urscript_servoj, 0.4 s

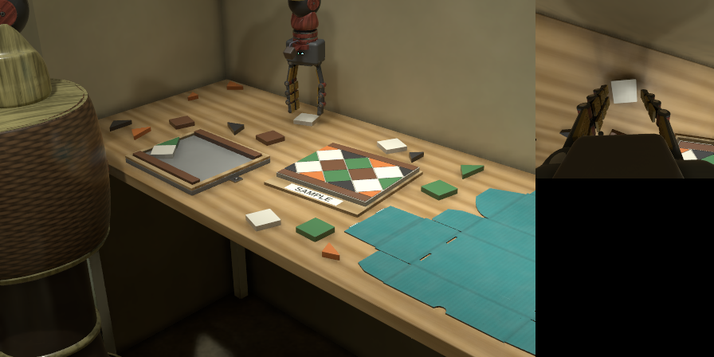R joints -1 52 22 58 0 47 -29, 773 19 45, 0 0 -100, 50 -86 0, 65. Torso joints 287. Base. Camera -207 -1513 709, 44 79 -43, 86 -50 -5
servoj([-0.0240, 0.9074, 0.3924, 1.0098, 0.0022, 0.8273, -0.5051])
rq_move(129)
set_torso([0.287])
set_base([0.000, 0.000, 0.0000])

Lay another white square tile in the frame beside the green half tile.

servoj([-0.0244, 0.9111, 0.3950, 1.0091, 0.0030, 0.8187, -0.5428])
